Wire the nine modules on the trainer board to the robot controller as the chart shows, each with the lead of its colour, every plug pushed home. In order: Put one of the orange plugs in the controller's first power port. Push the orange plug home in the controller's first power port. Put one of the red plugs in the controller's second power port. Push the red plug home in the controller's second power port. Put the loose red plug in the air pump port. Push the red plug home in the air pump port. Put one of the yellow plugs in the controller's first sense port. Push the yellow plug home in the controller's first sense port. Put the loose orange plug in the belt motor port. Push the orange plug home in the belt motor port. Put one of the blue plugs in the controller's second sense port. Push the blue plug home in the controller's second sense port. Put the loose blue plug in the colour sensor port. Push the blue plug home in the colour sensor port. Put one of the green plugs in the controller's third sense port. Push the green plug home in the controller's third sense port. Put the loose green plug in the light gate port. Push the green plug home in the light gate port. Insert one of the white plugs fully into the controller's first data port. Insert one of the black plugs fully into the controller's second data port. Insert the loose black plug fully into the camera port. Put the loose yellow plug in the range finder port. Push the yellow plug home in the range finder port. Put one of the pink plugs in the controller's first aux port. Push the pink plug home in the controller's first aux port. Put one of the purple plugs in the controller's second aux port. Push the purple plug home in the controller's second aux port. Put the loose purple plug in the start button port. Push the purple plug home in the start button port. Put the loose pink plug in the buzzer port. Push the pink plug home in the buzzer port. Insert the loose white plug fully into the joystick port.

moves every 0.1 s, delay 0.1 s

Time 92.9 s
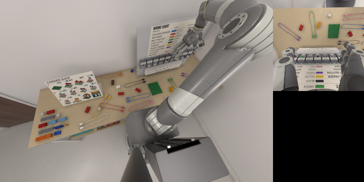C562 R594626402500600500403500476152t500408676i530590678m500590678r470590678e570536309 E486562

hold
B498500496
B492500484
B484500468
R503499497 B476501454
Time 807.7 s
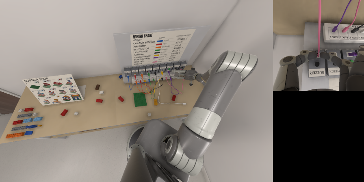C562 R616685404477561576403493476007t500484658i530624657m500514660r470624657e588565311 E533562

R499502500t500491505
R501502497m500502500
R502501496t500493503
R502501494t500501498
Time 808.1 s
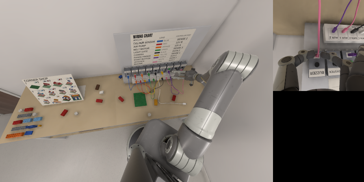C562 R617686403477561576403493476016t500477662i530624657m500516660r470624657e589565310 E533562

Rt500504496
hold
Rt500503498
hold
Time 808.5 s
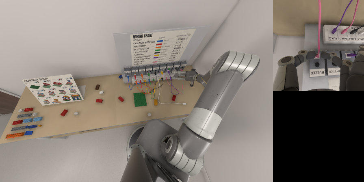C562 R617686402477561575403493476013t500480659i530624657m500516660r470624657e589565310 E533562

Rt500504499m500498500
Rt500503498i500499501m500495497r500499501
Rt500502500i500500499m500498500r500501500
Rt500503498i500499501m500494497r500499502
Rt500501500i500501499m500501501r500500501
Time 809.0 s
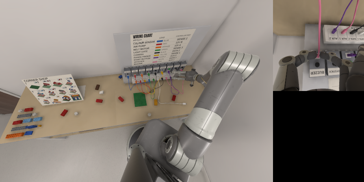C562 R617686402477561575403493476007t500483657i530623658m500513659r470625656e589565310 E533562

R499500502
R499500504
R499500504t500500501r500501499
R499499503
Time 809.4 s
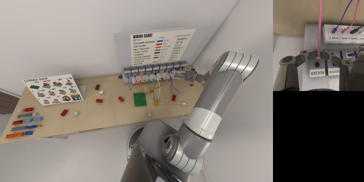C562 R617686403477561575403493476006t500484657i530625657m500514660r470624657e589565310 E533562

R499499503
R500500504
R500501505
R499501507
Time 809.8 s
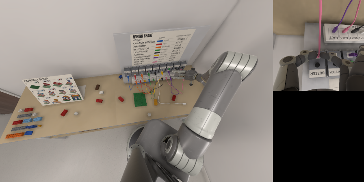C562 R617686404477561575403493476006t500485657i530625657m500514660r470624657e588566311 E533562

R497500510t500498501
R496500513t500497502
R496499513t500496503m500500501
R495499512t500498503i500499501m500498501r500499501
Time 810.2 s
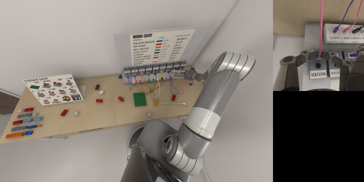C562 R617687406477562575403492476005t500486654i530625657m500514658r470624657e588567312 E533562

R496498507t500501501i500495505m500494498r500495504
R496498502t500504500i500493506m500489496r500493506
R497498501t500505499i500493506m500488494r500492506
Ri500492506m500491496r500492506
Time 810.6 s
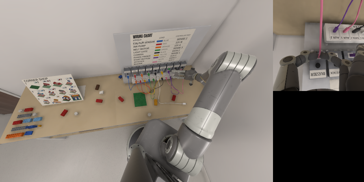C562 R617686405477561576403493477002t500487655i530619662m500512658r470619662e588566311 E533562

R498499502t500503500i500492506m500494497r500492506
Rt500502501i500492506m500496498r500492505
Rt500501501i500494504m500497499r500493504
Rt500498501i500500499m500500499r500501500
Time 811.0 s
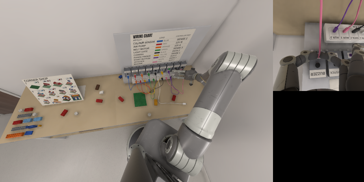C562 R617686405477561576403493476002t500487655i530610669m500512659r470609669e588566311 E533562

Rt500491502i500509493m500507500r500511493
Rt500487503i500514490m500512501r500515489
Rt500487503i500513490m500511501
Rt500488504r500507494
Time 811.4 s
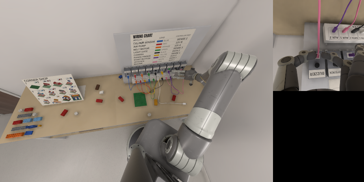C562 R616686405477561575403493476016t500481655i530619662m500520660r470620661e589566311 E533562

Rt500493502m500503500
Rt500498500
Rt500501499
hold
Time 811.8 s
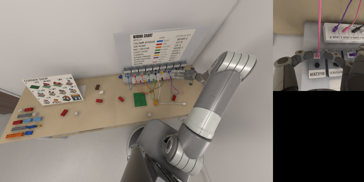C562 R616686405477561575403493476029t500472658i530624657m500524660r470625657e588566311 E533562

Rt500501500
R501498498
R501495494
R502490487
R503484479
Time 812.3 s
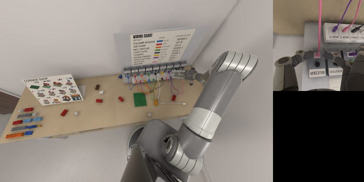C562 R616685404477561575403493476028t500473658i530624657m500524660r470625657e588565310 E533562

R505477470
R505473463500502500500
R504476460499507500500
R501483461499512500500
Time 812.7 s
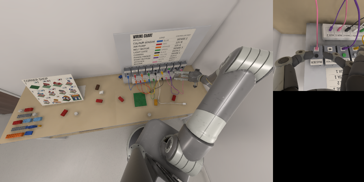C562 R618676392478561576403493478028t500473658i530624657m500524660r470625657e587554302 E533562

R497494465499519501500e480475484
R494504469498525501500
R494510473497527501500
R494512476497526501500
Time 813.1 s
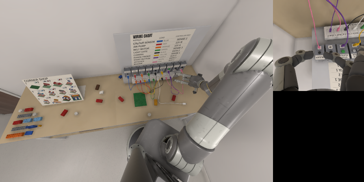C562 R618673376499562578400492506028t500473658i530624657m500525660r470625657e579543294 E533562

R494513478498526501500
R494512478498526501500
R494512478498526501500
R494512477498526502500
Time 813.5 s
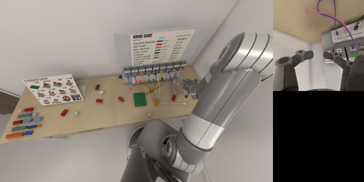C562 R616678365527565571411490544028t500473658i530624657m500525660r470625657e567541296 E533562

R495512477499526502500
R494512477499527501500
R493513476498529501500
R493514476499529501500
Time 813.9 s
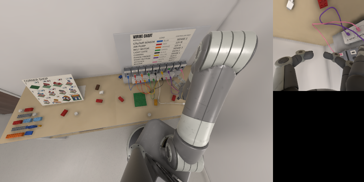C562 R614683355550568554434488575028t500473658i530624657m500525660r470625657e552543301 E533562

R494513478499527501500
R495512479499526501500
R495512481500524501500
R496516483500522501500
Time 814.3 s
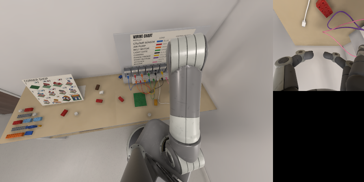C562 R612689344565570529470488595028t500473658i530624657m500525660r470625657e532549306 E533562

R499519484500520501500e453538514
R502522489500515501500e465538515
R504523494500509501500e485531515
R506519496500505500500
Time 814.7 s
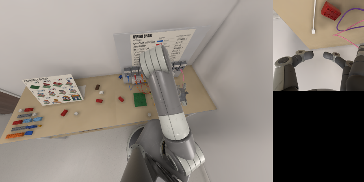C562 R612696336569571510499487599028t500473658i530624657m500525660r470625657e515563312 E533562

R505513498
R502507499
hold
hold
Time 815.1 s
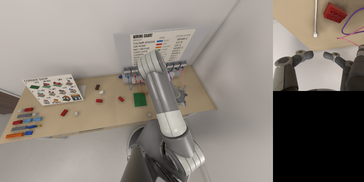C562 R614702335570571507503487599028t500473658i530624657m500525660r470625657e514570316 E533562

hold
hold
R501506500
R503513500500499500500
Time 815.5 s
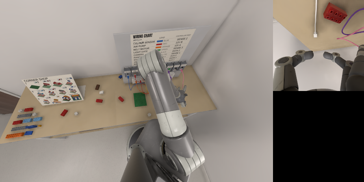C562 R614703335570571507503487599028t500473658i530624657m500525660r470625657e514570316 E533562

R505522500
R507530500500498500500
R508536499500497501500
R509538500
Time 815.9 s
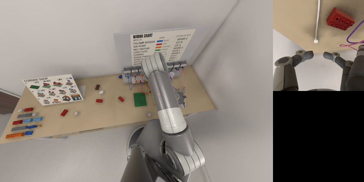C562 R617714335570571508501487599028t500473658i530624657m500525660r470625657e519577322 E533562

R510532499
R510524499500499500500
R509515500
R507509500
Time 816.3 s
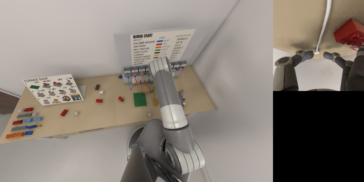C562 R621727335570571509500488599028t500473658i530624657m500525660r470625657e529588328 E533562

R504504500
R501502500t500500501
R501502500t500500501
hold
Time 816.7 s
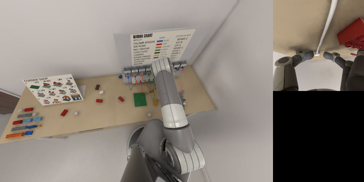C562 R622728335569571509499488599027t500474657i530624657m500525660r470625657e532590330 E533562

R501502500501499500500t500500502
hold
Rt500499502
hold
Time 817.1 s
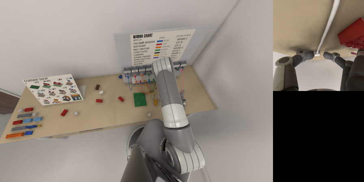C562 R623728335569571510499487599026t500475657i530624657m500525660r470625657e533590330 E533562

Rt500502502m500496500
Rt500503501m500495500
Rt500503501m500495500
Rt500503501m500495500
Rm500495500
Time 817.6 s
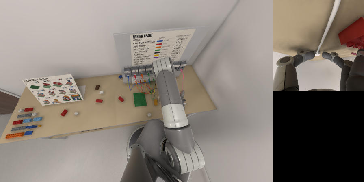C562 R623728335569571510499487599019t500478657i530624657m500520660r470625657e533590330 E533562

Rt500502501m500495500
Rt500503501m500495500
Rt500503500m500495500
Rt500502499m500495497
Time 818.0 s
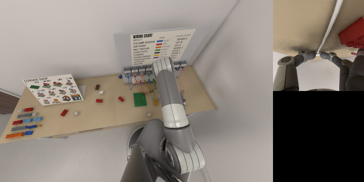C562 R623728335569571510499487599012t500480658i530624657m500515661r470625657e533590330 E533562

Rt500503499i500498502m500494497r500498502
Ri500497503r500497502
Rt500503499m500494498r500497503
R500502501i500497502m500493497r500497502
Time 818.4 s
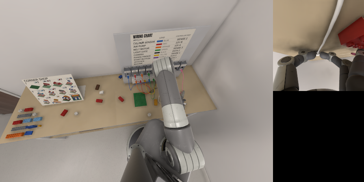C562 R623728335569571510498487599010t500480657i530623659m500514660r470622660e533589330 E533562

Rt500504498i500497502r500495504
Rt500505498i500497503m500492496r500495504
Ri500493505m500491496r500495504
hold
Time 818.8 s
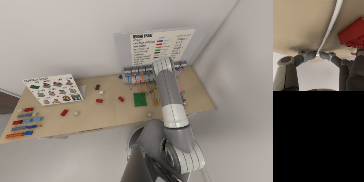C562 R623728335569571511498487599010t500480657i530621660m500513660r470617663e533589330 E533562

R500500500t500507497m500490494r500496502
R500497500i500493505m500489494r500497502
R500492499t500508496m500488493r500497502
R500488499e498489496
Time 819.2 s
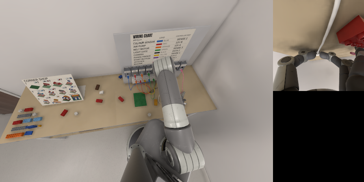C562 R622727335569571511498486599010t500480658i530615664m500513660r470613666e533589329 E533562

R500485500t500509496i500496503m500486493r500497502e498486495
R501483500i500494504m500485492r500495503
R500483500i500492505m500486493r500492505
R500486500t500510495i500492505m500486492r500492505
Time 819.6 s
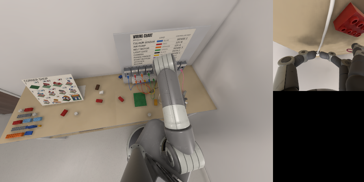C562 R623720335569571511498487599009t500480658i530609669m500513661r470608669e533583327 E533562

R500492499i500492505r500492505
Ri500492504r500493503
hold
Ri500496502m500485492r500497501
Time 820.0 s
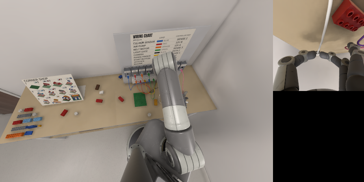C562 R622718335569571511498487599009t500480659i530599675m500513661r470598675e531579326 E533562

Ri500497501r500497501
Ri500509495r500508496
Ri500516491r500516491
Ri500516491r500516491
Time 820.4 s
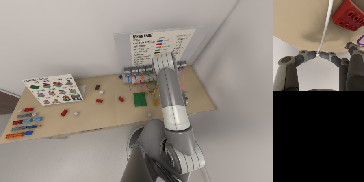C562 R622718335569571511498487599009t500481659i530601673m500513661r470600673e531579326 E533562

Ri500515489r500515490
Ri500515489r500514489
Ri500512491r500512490
Ri500507494
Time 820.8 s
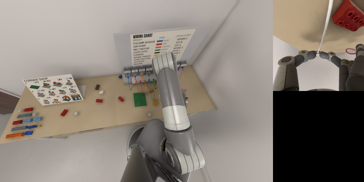C562 R622718335569571511498487599009t500481659i530622659m500513661r470620660e531579326 E533562

Rr500504497
hold
hold
hold
R500499497
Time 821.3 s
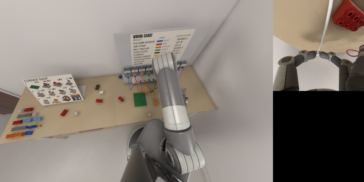C562 R622718335569571511498487599009t500481659i530626656m500513661r470626655e531579326 E533562

R500497493
R500495487
R501493481
R501489478
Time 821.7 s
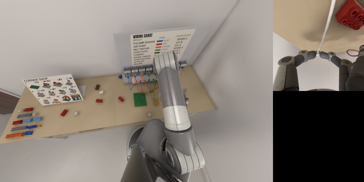C562 R622716332569571511498487599009t500481659i530626656m500513661r470626656e533577325 E533562

R500484477
R500477480
R500471485
R500469491e497470481
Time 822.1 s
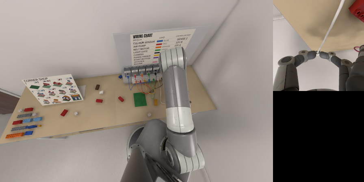C562 R623709322569571511498487599009t500481659i530626656m500513661r470626656e537569322 E533562

R500470496e494472481
R500478498e492480485
R500486499e493489490
R500493500
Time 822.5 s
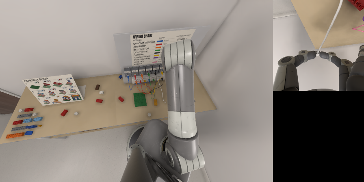C562 R622697320569572511498487599009t500481659i530626656m500513661r470626656e535557314 E533562

hold
hold
hold
hold
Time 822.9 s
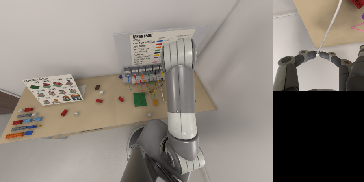C562 R622695320569571511498487599009t500481659i530626656m500513661r470626656e534555312 E533562

hold
hold
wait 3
R500499501
R500495504500498500500
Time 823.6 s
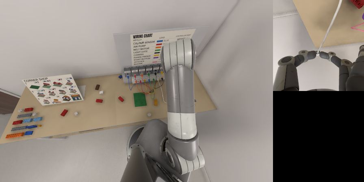C562 R622695320569571511498487599009t500481659i530626656m500513661r470626656e534556312 E533562

R500489509500494500500
R501481516499489500500
R501473522499484500500
R501465528500480500500
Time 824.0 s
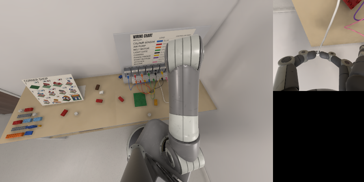C562 R622689326567572518486488598009t500481659i530626656m500513661r470626656e535551308 E533562

R501460533500477500500
R500462534499476500500
R498467533500475500500
R496475530500474500500
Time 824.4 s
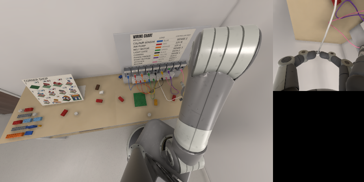C562 R622673340557572540453489588009t500481659i530626656m500513661r470626656e544536292 E533562

R494482527500474500500
R492488525500475500500
R490493522500476500500
R490496521501476500500
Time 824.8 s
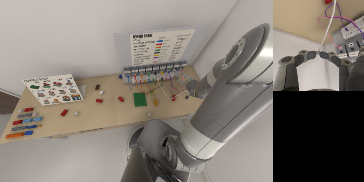C562 R618665352539572558423491564009t500481659i530626656m500513661r470626656e557529280 E533562

R490497521501476501500
R490497521500476501500
R490499521500476500500
R488504526500474500500
